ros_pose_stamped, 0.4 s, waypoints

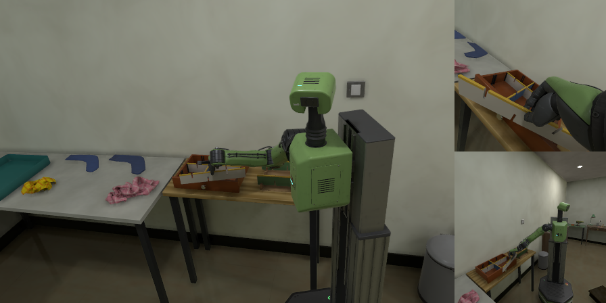R 433 -514 148, 17 -23 -96, -4 -97 22, 0, tips 15 40 124, 24 54 126, 5 55 125, -10 36 63. Base. Camera 347 988 1068, 0 -88 -48, -99 7 -12
pose: {position: {x: 0.4331, y: -0.5142, z: 0.1483}, orientation: {x: 0.990, y: -0.010, z: 0.086, w: 0.114}}
gripper: {position: 0.0000}
thumb: {thumb_x: 0.0147, thumb_y: 0.0397, thumb_z: 0.1242}
index: {index_x: 0.0241, index_y: 0.0541, index_z: 0.1257}
middle: {middle_x: 0.0054, middle_y: 0.0545, middle_z: 0.1252}
ring: {ring_x: -0.0101, ring_y: 0.0363, ring_z: 0.0632}
base: {forward: 0.0000, left: 0.0000, turn_left: 0.000}

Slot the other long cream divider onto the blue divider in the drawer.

pose: {position: {x: 0.4590, y: -0.6470, z: 0.1420}, orientation: {x: 0.977, y: -0.187, z: 0.070, w: 0.070}}
thumb: {thumb_x: 0.0171, thumb_y: 0.0599, thumb_z: 0.1162}
index: {index_x: 0.0212, index_y: 0.0425, index_z: 0.1209}
middle: {middle_x: 0.0052, middle_y: 0.0454, middle_z: 0.1208}
ring: {ring_x: -0.0101, ring_y: 0.0363, ring_z: 0.0633}
